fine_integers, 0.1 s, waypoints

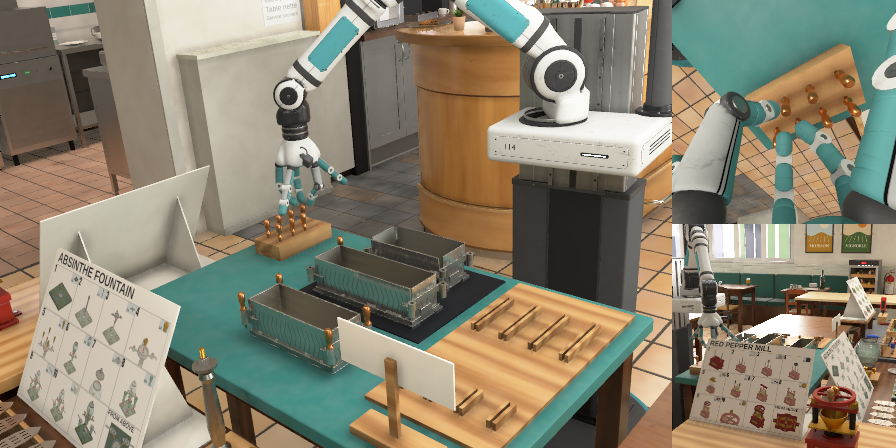R 396 -467 960, 0 0 -100, 3 -100 0, 23, tips 0 -20 146, 113 -37 129, 12 16 147, -11 16 147, -113 -37 129. Base. Camera 1520 599 1497, -70 -61 -37, -62 78 -9
39630,-46677,95957,-31372,-406,-28,2337,0,-1960,14612,11272,-3665,12917,1161,1621,14686,-1140,1584,14667,-11291,-3669,12912,0,0,0

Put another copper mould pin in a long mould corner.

39141,-47628,95893,-31365,-71,-17,2325,0,-1970,14613,11243,-3653,12970,1170,1646,14695,-1075,1502,14664,-11200,-3648,13002,6,-22,-2
